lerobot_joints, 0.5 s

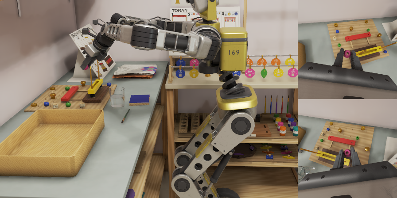R joints 86 42 -74 96 -111 65 27, 594 -132 192, 61 31 -73, 46 -89 0, 21. L joints 110 44 -104 104 -104 53 44, 561 120 195, 61 -28 -74, -42 -91 0, 22. Torso joints 315. Base. Camera 89 1804 591, 12 -94 -31, -99 -11 -4
{"right_j1.pos": 85.8, "right_j2.pos": 42.5, "right_j3.pos": -73.8, "right_j4.pos": 95.8, "right_j5.pos": -110.7, "right_j6.pos": 64.6, "right_j7.pos": 27.3, "right_grip.pos": 19, "left_j1.pos": 109.9, "left_j2.pos": 43.5, "left_j3.pos": -104.0, "left_j4.pos": 104.2, "left_j5.pos": -104.2, "left_j6.pos": 53.0, "left_j7.pos": 44.2, "left_grip.pos": 20, "t1.pos": 315.1, "forward.pos": 0.0, "left.pos": 0.0, "turn_left.pos": 0.0}

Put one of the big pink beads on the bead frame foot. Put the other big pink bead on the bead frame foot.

{"right_j1.pos": 87.3, "right_j2.pos": 38.3, "right_j3.pos": -73.4, "right_j4.pos": 94.7, "right_j5.pos": -109.5, "right_j6.pos": 66.2, "right_j7.pos": 26.5, "right_grip.pos": 0, "left_j1.pos": 109.2, "left_j2.pos": 26.0, "left_j3.pos": -102.7, "left_j4.pos": 93.6, "left_j5.pos": -110.4, "left_j6.pos": 60.5, "left_j7.pos": 62.4, "left_grip.pos": 0, "t1.pos": 315.1, "forward.pos": 0.0, "left.pos": 0.0, "turn_left.pos": 0.0}
